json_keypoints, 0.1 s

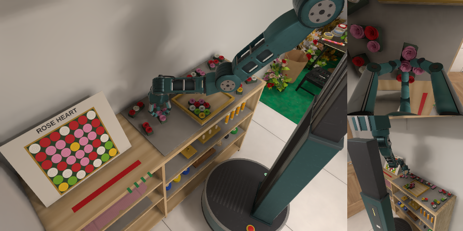R 546 90 845, 0 0 -100, -65 76 0, 25, tips 0 -20 152, 19 11 152, -18 11 153. Base. Camera 129 765 1731, 29 -58 -76, -89 -45 0
{"arm": {"points": [546.2, 89.8, 965.0, 561.2, 72.6, 845.1, 531.6, 107.1, 845.0], "thumb": [0.0, -19.8, 151.9], "index": [19.1, 11.0, 152.1], "middle": [-18.4, 10.6, 152.7]}, "base": [0.0, 0.0, 0.000]}

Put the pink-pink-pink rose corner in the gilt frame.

{"arm": {"points": [537.2, 64.8, 985.3, 545.4, 52.0, 865.3, 529.1, 77.5, 865.3], "thumb": [0.0, -5.8, 145.4], "index": [1.1, 0.5, 142.6], "middle": [1.6, -0.9, 141.7]}, "base": [-0.1, 0.0, 0.000]}
